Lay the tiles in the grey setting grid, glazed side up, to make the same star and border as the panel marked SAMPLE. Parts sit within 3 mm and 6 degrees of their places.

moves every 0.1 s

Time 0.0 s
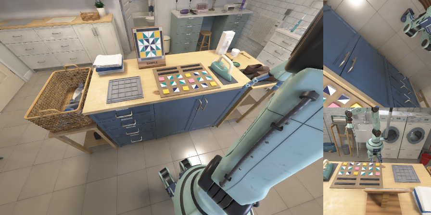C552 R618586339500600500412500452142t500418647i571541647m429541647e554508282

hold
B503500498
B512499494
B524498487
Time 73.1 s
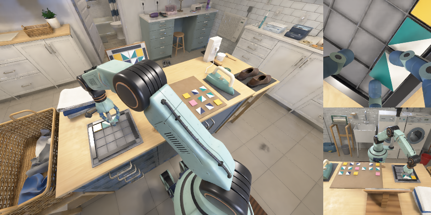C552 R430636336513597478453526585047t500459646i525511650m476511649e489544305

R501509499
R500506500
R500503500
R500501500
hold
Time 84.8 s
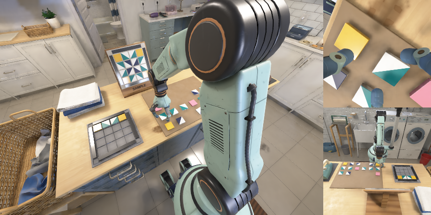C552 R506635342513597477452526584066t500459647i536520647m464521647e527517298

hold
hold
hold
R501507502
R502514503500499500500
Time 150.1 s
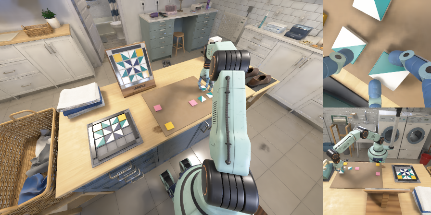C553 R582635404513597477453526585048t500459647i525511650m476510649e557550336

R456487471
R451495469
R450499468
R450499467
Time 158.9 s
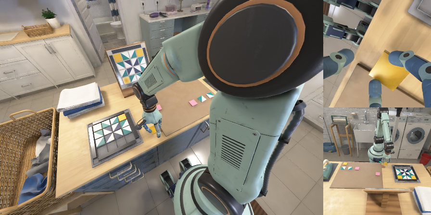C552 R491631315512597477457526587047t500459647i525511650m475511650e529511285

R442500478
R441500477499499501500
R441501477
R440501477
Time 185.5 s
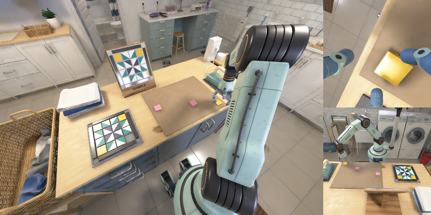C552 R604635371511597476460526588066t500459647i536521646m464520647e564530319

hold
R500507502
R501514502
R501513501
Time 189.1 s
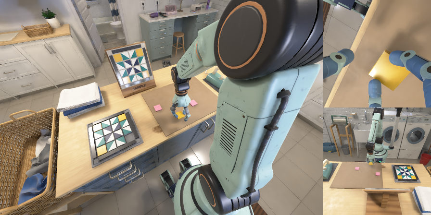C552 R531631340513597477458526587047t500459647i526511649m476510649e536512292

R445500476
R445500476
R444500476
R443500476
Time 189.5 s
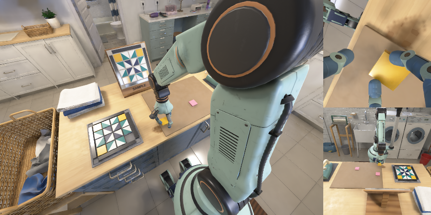C552 R508631330513597477457526586047t500459647i526511649m476510649e530512289

R443500476499499501500
R444500476
R444500476
R444501476500499502500
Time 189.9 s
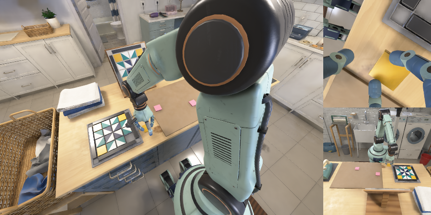C552 R480631318513596477456527586047t500459647i526511649m476510649e521514289

R446501477
R452502480
R465505485
R480507491
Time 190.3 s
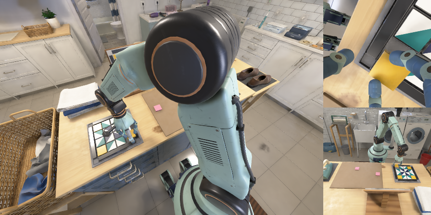C552 R460632309513597478455526585047t500459647i526511649m476510649e512518289

R491505497
hold
hold
R500500500
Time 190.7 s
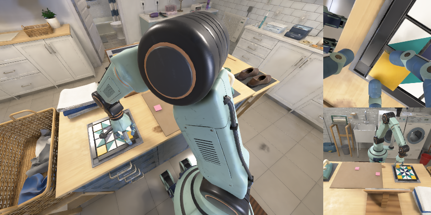C552 R458634308512597477455526585047t500459647i526511649m476510649e510519290

R500501500
R501507500500499500500
R503513501500497500500
R502513501
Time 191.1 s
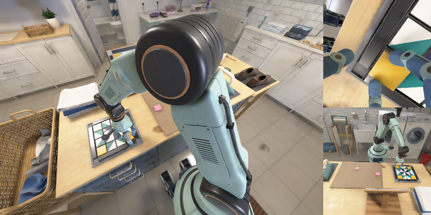C552 R459637309513597477452526584047t500459647i526511649m476510649e509520291

R501510500
R500505500
R500503500
hold
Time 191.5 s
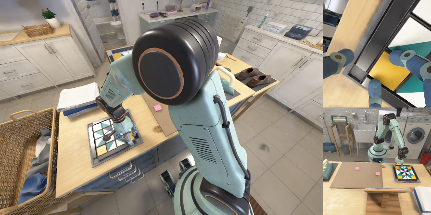C552 R459640309513597477452526584047t500459647i526511649m476510649e507521292

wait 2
Ri493498498m508499498
Ri500499500m500500501
Rt500498500i502501500m498501500
R500499500t500495500i504503500m496502500
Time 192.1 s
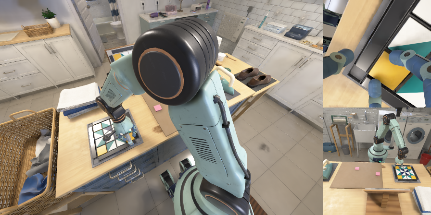C552 R459640309513597478452526584048t500459647i526511649m476510649e507521292

Rt500490500i512509498m487509498
R500498500t500495500i512509498m487510498
R500495500500497500500t500501500i510509498m488510498
R500492500501492500500t500506500i505506499m494506499
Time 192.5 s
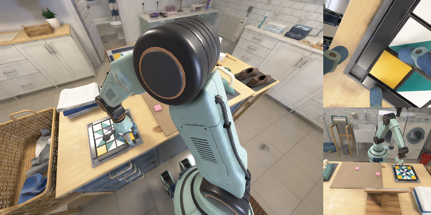C552 R459638309513597478451526583071t500452647i537519647m464519647e508521291

R501485499502484501500t500507500i500502499m500502499
R503478499502478502500i498499500m502500500
R506475499502475503500m502499500
R508474500503473503500
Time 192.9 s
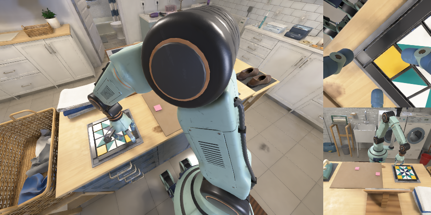C552 R460630309515598485427521565067t500459647i536521647m464521647e512517287

R511474500503471503500
R514475499502472503500
R517477500501473503500
R519479500501472503500
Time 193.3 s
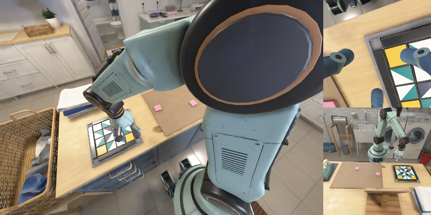C552 R466619309514599495405515529066t500459647i536520647m464521647e523511280

R521481500501472504500
R522483500500473504500
R525485501500472503500
R526487501500471503500
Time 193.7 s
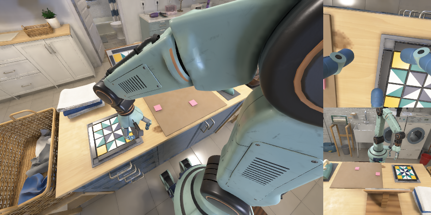C552 R475612309509600501401509492066t500459647i536520647m464521647e537506273

R527489501499471503500
R527491501498472503500
R526494501498474503500
R524496501498476503500
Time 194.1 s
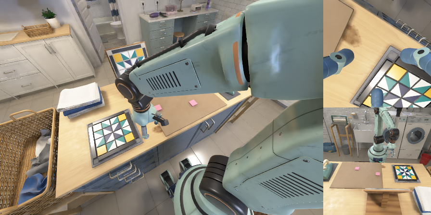C552 R488608309502600501415502447066t500459647i536520647m464521647e549505265

R518498501499482501500
R511499501500489500500
R504500501500495500500
R501500500
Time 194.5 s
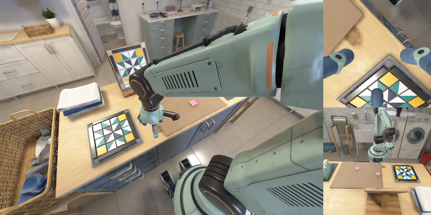C552 R493607310500600500427500432066t500459647i536520647m464521647e553504261

hold
hold
hold
hold
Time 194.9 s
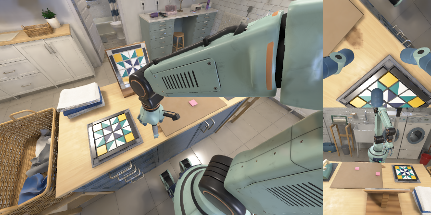C552 R493607309500600500427500432066t500459647i536520647m464521647e553504261

hold
hold
hold
hold
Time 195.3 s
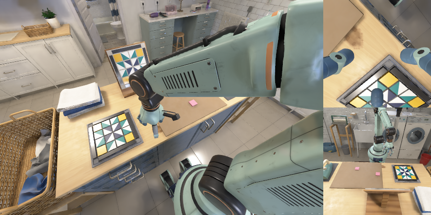C552 R493607309500600500427500432066t500459647i536520647m464521647e553504261

done
